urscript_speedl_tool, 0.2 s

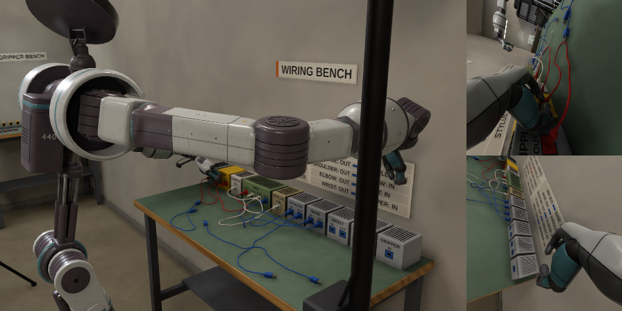R 488 436 1235, 20 98 -1, 4 0 100, 14, tips 24 34 133, 26 83 136, 9 55 93. L -79 703 2032, 63 77 10, -37 19 91, 0, tips 32 -46 134, 27 -71 136, 9 -56 78. Base. Camera 739, 0 27 96, 100 2 0

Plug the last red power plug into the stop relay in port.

speedl(in_tool([0.000, 0.000, 0.000, 0.00, 0.00, 0.00]), a=5) # right
rq_move(225) # right
set_thumb([0.000, 0.000, 0.000]) # right
set_index([0.000, 0.000, 0.000]) # right
set_middle([0.000, 0.000, 0.000]) # right
speedl(in_tool([0.000, 0.000, 0.000, 0.00, 0.00, 0.00]), a=5) # left
rq_move(255) # left
set_thumb([0.014, 0.055, 0.032]) # left
set_index([-0.011, -0.048, 0.025]) # left
set_middle([0.000, 0.000, 0.000]) # left
set_base([0.000, 0.000, 0.00])
